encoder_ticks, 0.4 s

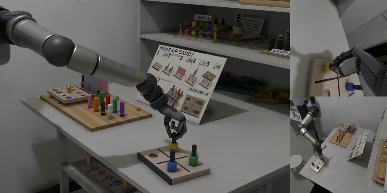R joints 102 116 56 81 -127 -41 59, 223 -681 836, -1 0 -100, 33 -95 0, 8, tips 13 28 104, 20 48 105, 6 48 105, -8 36 47. Torso joints 796. Base. Camera -838 -1145 1327, 84 46 -30, 48 -88 2
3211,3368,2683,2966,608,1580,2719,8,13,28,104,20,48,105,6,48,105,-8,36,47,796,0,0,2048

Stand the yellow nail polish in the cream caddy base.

3211,3367,2682,2965,609,1580,2719,8,13,26,104,19,49,105,6,49,106,-8,35,48,796,0,0,2048
